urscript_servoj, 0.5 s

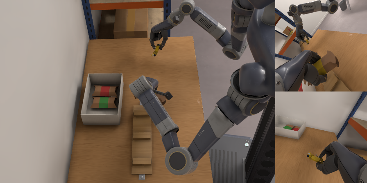R joints 80 24 -56 111 46 -85 5, 448 -290 846, 5 38 -92, 100 -10 2, 9, tips 16 30 124, 15 63 125, 7 45 64, -10 41 57, -22 41 52. L joints 37 56 -77 95 82 -73 -53, 431 22 837, 11 -6 -99, 15 99 -4, 39, tips 15 -21 123, 21 -78 125, 4 -72 125, -12 -78 122, -27 -84 109. Torso joints 514. Base. Camera 249 951 1993, 16 -63 -76, -98 -19 -5
servoj([1.3973, 0.4103, -0.9751, 1.9321, 0.8062, -1.4797, 0.0871]) # right
rq_move(232) # right
set_thumb([0.016, 0.030, 0.124]) # right
set_index([0.015, 0.063, 0.125]) # right
set_middle([0.007, 0.045, 0.064]) # right
set_ring([-0.010, 0.041, 0.057]) # right
set_little([-0.022, 0.041, 0.052]) # right
servoj([0.6518, 0.9695, -1.3488, 1.6552, 1.4261, -1.2727, -0.9165]) # left
rq_move(152) # left
set_thumb([0.015, -0.021, 0.123]) # left
set_index([0.021, -0.078, 0.125]) # left
set_middle([0.004, -0.072, 0.125]) # left
set_ring([-0.012, -0.078, 0.122]) # left
set_little([-0.027, -0.084, 0.109]) # left
set_torso([0.514])
set_base([0.000, 0.000, 0.0000])

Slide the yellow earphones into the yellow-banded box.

servoj([1.0610, 0.7131, -0.9550, 1.8706, 1.1764, -1.5796, -0.0653]) # right
rq_move(255) # right
set_thumb([0.017, 0.048, 0.119]) # right
set_index([0.018, 0.045, 0.119]) # right
set_middle([0.007, 0.045, 0.062]) # right
set_ring([-0.011, 0.043, 0.056]) # right
set_little([-0.021, 0.041, 0.052]) # right
servoj([0.4604, 1.0201, -1.3174, 1.7101, 1.5733, -1.3651, -1.3347]) # left
rq_move(191) # left
set_thumb([0.016, -0.033, 0.122]) # left
set_index([0.021, -0.065, 0.123]) # left
set_middle([0.004, -0.070, 0.124]) # left
set_ring([-0.013, -0.077, 0.122]) # left
set_little([-0.027, -0.083, 0.109]) # left
set_torso([0.515])
set_base([0.000, 0.000, 0.0002])
